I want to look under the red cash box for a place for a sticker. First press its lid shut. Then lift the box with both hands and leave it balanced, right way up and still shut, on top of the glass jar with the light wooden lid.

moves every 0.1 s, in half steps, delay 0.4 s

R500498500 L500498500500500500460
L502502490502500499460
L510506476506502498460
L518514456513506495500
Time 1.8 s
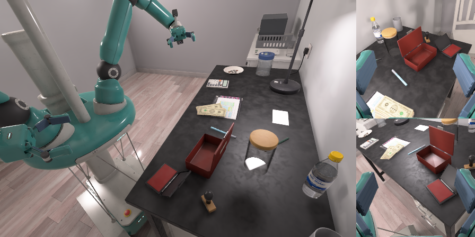C537 R425565331587519545541522411096e340494327 L500548459518515403402513484096e444498478

L525522435519508494460
L530528420523508493460
L533530413525508492460
L536532409526508489460
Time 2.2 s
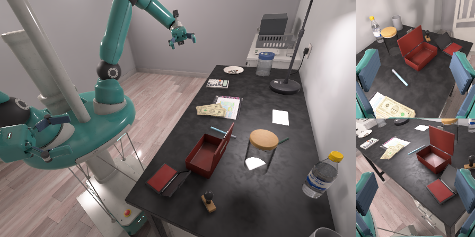C537 R425565331588519545541522411096e340494327 L502549455517518403402514485083e444498477

L536532409526508489466
L535534407527508491500
L537532407527508491500
L538532408527508491500
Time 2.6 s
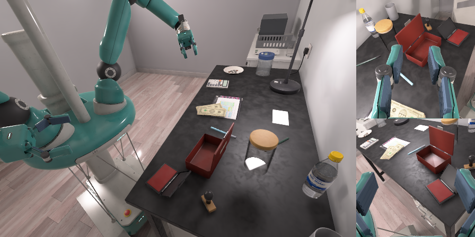C537 R425565331588519545541522411096e340494327 L508556438512533406403522495026e445496472

L536532409526508489500
L536532409526508489500
L538532408527508491500
L538534408527508491500
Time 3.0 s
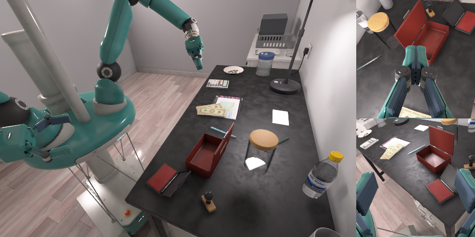C537 R425565331588519545541522411096e340494327 L516564417509550414404528507000e449496467

L538534408526510489500
L538534408526510489500
L538534408526508489500
L538536408526508489500
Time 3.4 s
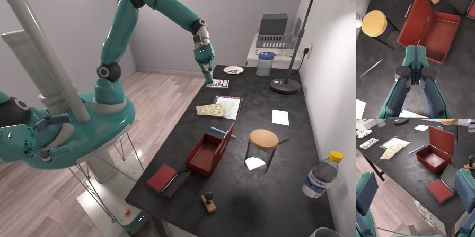C537 R425565331588519545541522411096e340494327 L524571398507565424407532519000e457499460

L536536409526508489500
L537538411527508491500
L537542411527508491500
L535542416524508490500
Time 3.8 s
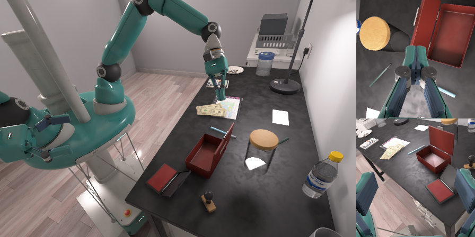C537 R425565331588519545541522411096e340494327 L531579378507578438412534532000e467505447

L530538427520508492500
L524528442517506493500
L518520460512504493500
L510510476507502495500
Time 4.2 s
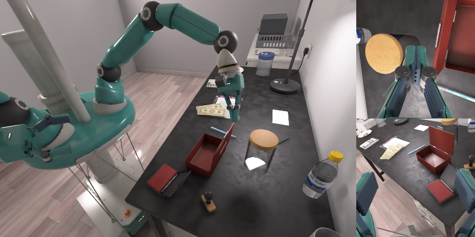C537 R425565331588519545540522411096e340494327 L539588359509588453417532545000e476516428

hold
hold
hold
hold
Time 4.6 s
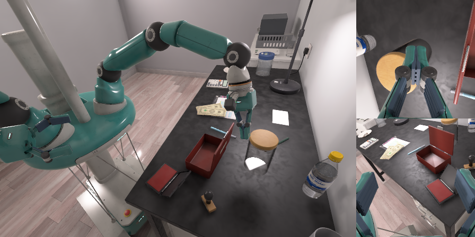C537 R425565331588519545541522411096e340494327 L544594347512592463420531552000e480530413

hold
hold
L499494503
hold
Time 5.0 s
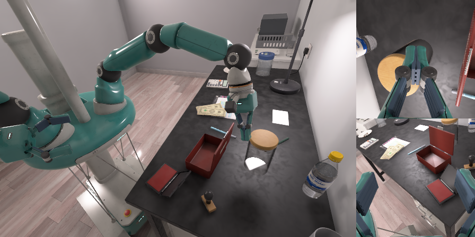C537 R425565331587519545541522411096e340494327 L544594347512592463420531552000e480532411

hold
hold
R507502501496498502460 L498514501
R517506504493496503460 L494534502
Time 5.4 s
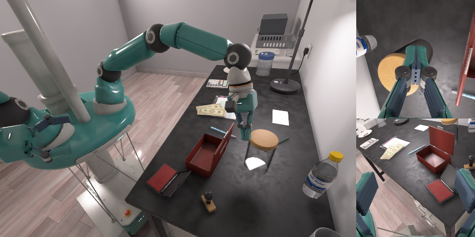C537 R425565331587519545541522411096e340494327 L544594347512592463420531552000e480532411

R528512504489496505460 L487556505
R535518505485494506460 L480564510
R544522506481492506460 L464544522
R551526507477492507460 L448516532
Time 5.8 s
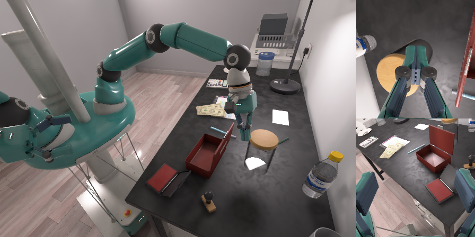C537 R426565331587520545541521411092e341494327 L544596347512592463420531552000e480532411

R553528508476492510460 L442496537
R552528506476490510468 L440492538
R556528505476490510500 L442494537
R556528505475492508500 L444498536
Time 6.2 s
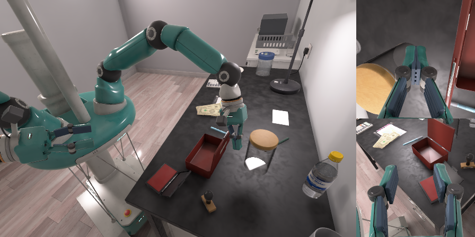C537 R435570331583529547545512412039e346495324 L538607350512592463420531552000e480530415

R554528506475492508500 L447506535
R554528506476490510500 L449512534
R554528506476490510500 L454520530
R556528505475492508500 L459524526
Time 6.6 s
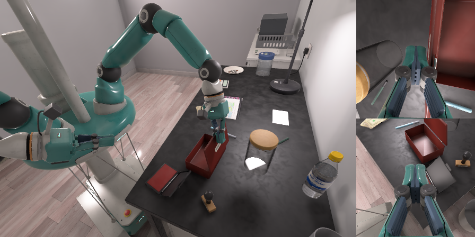C537 R447577333577544546551500414000e356497322 L526606358513592463421532552000e475517423

R554528506475492508500 L464530524
R555528507476492510500 L469532519
R554528506476490510500 L474532515
R556528505475490508500 L479532513
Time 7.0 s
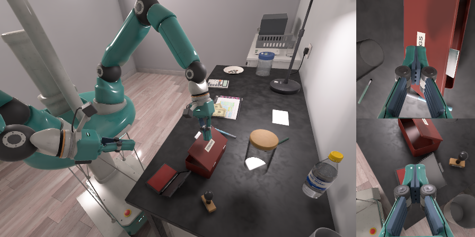C537 R459583334570557543558489419000e367499322 L515610365512592463420531552000e472511429

R556528505475492508500 L483530511
R554526506475492508500 L487528510
R554526506475490508500 L492522506
R554526506476490510500 L497518503
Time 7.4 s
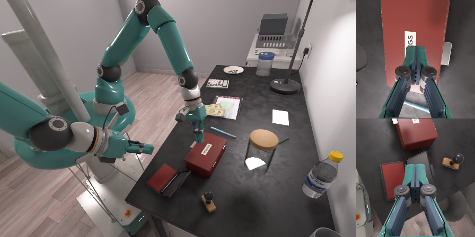C537 R471590335563569536565480427000e379502323 L509617369512592463420531552000e472511430

R554526504476492510500 L502514506
R551526503477492507500 L509510511
R543522504479492507500 L518504523
R536518504483494507500 L525504533
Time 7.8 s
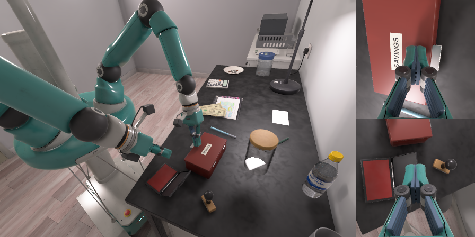C537 R483597336556579527571472436000e391508327 L507623370512592463420531552000e474514430

R528512504489496505500 L525504535
R518508501492498501500 L521502530
R508502499496498500500 L511502517
L505502507
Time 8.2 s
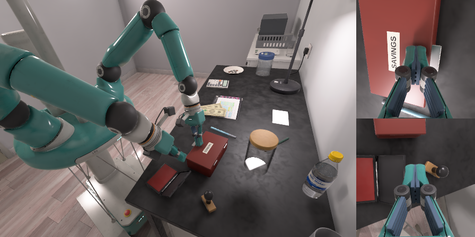C537 R493602336549585517577467445000e403514331 L510625374512592463420531552000e475515431

hold
L501502502
hold
hold
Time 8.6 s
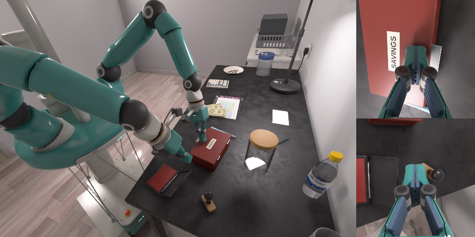C537 R497604337547587514579466449000e407518333 L514625378512592463420531552000e476516434

R499496503
hold
hold
R501498502
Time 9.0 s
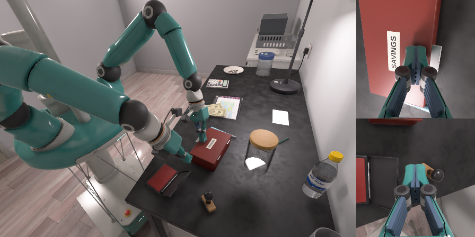C537 R497604336547587514579466449000e407518333 L514625378512592463420531552000e476516434

hold
hold
R502502506 L501486502497502497500
R504506509 L502468504493502494514
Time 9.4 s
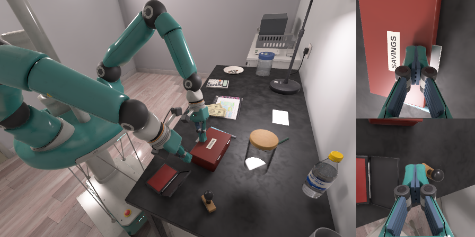C537 R497604337547587514579466449000e407517333 L514625378512592463420531552000e476516434

R505510513 L510456509490502491500
R509512516 L518458516487504490500
R511520521500502500500 L524474522488504492500
R514524524 L530490526490502491500
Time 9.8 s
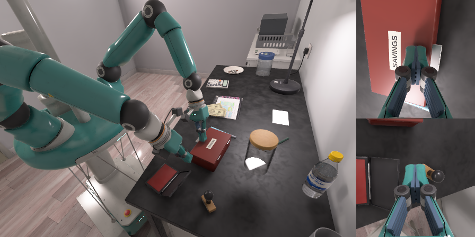C537 R497605337547587514579466448000e407518334 L514624378513591462421533552000e476515435

R515526526 L531498528490502491500
R516528528 L533500532490504491500
R513526527500502500500 L539502536487504490500
R512522523 L546504542485506489500
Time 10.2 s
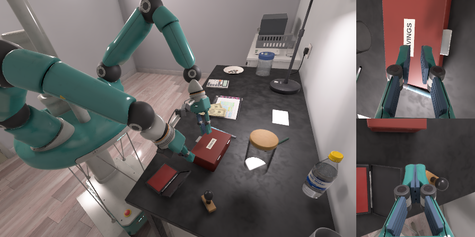C537 R499609341547587514578466448000e410520335 L518617382518587454424542550014e473512440

R510518520 L555502549483506485500
R509514516 L556502551482504484500
R505510513 L546500542486504486500
R504506509 L531500528490504491500
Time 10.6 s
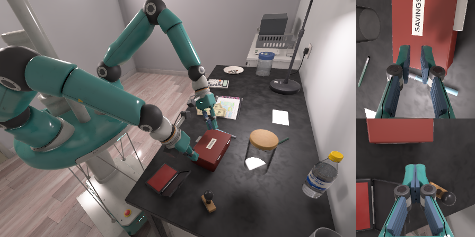C537 R503615347547587514578466447000e414524338 L526618389522581446429551548014e475514446

L514498514
L502498506499500498500
R498498501
hold
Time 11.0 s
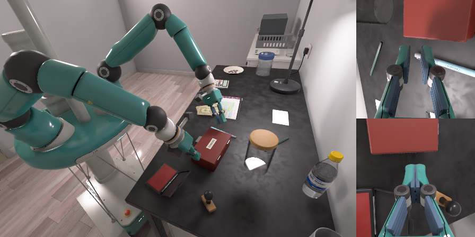C537 R505618350547587514578466447000e417527340 L537619399527572436436563544014e479520453

R500500500 L500500500
R500512500 L499512498
R499528503 L497528499
R500546504 L497544497
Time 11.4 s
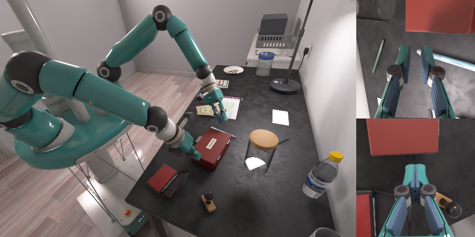C537 R505619350547587514578466447000e417528341 L538619400528571435437564543014e480521455

R502552504 L497552497
R502546504 L496546495
R502532506 L493532494
R505516511 L492516490
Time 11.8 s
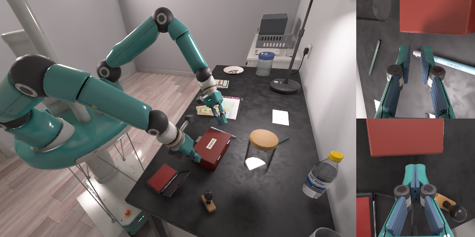C537 R505623350547587514578466447000e419530340 L538623399528571436437564543014e481523454

R509506516 L488506486
R511498517 L487500484
R509498516 L488498486
R508496514 L490496487
